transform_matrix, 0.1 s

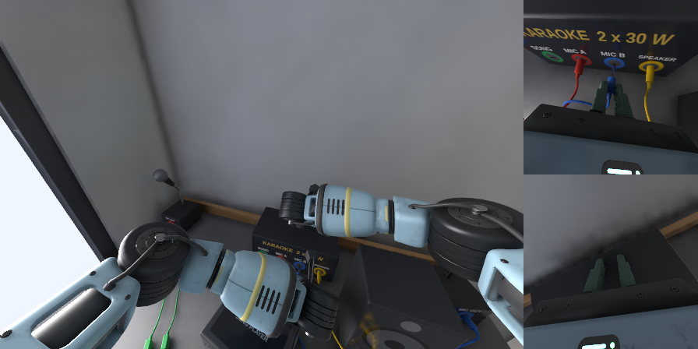R 679 -166 921, 58 -40 -71, -56 -83 0, 24. L 508 -112 827, 69 -3 -72, -32 -91 -26, 14. Base. Camera 191 0 1364, 88 0 -47, 0 -100 0
right matrix: 0.588 -0.563 0.581 0.679 -0.401 -0.827 -0.395 -0.166 0.702 0.000 -0.712 0.921; gripper: 0.024
left matrix: 0.651 -0.319 0.688 0.508 -0.414 -0.910 -0.031 -0.112 0.636 -0.265 -0.725 0.827; gripper: 0.014
base: 0.000 0.000 0.000

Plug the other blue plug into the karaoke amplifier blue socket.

right matrix: 0.605 -0.562 0.564 0.679 -0.408 -0.827 -0.386 -0.166 0.684 0.004 -0.730 0.906
left matrix: 0.653 -0.320 0.687 0.514 -0.413 -0.910 -0.032 -0.114 0.635 -0.263 -0.726 0.826; gripper: 0.000
